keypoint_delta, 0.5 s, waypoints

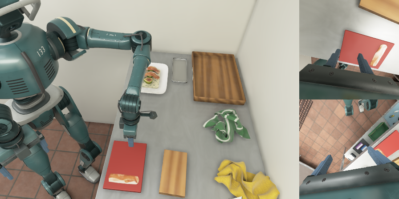R -357 659 350, 0 100 0, 65 0 76, 110. L -51 808 543, 0 100 0, -6 0 -100, 55. Base. Camera 902, 2 73 69, 100 -3 0

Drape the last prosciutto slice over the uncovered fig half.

R500500500 L479511357497500499501501499
